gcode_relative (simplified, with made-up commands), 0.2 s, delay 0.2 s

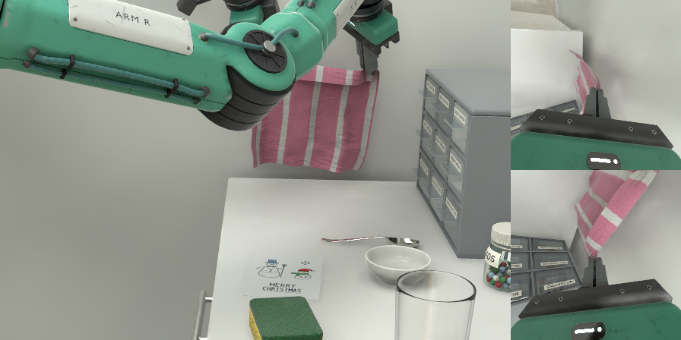R 895 -189 221, 55 28 -79, 9 91 39, 2. L 776 -65 222, 52 14 -84, 65 58 50, 2. Camera -222 -1052 440, 68 68 -28, 71 -70 2

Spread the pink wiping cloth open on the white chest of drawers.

T1 G91 G1 X0.0 Y0.0 Z0.0 A0.0 B0.0 C0.0 S4.3
T2 G91 G1 X0.0 Y0.0 Z0.0 A0.0 B0.0 C0.0 S0.0
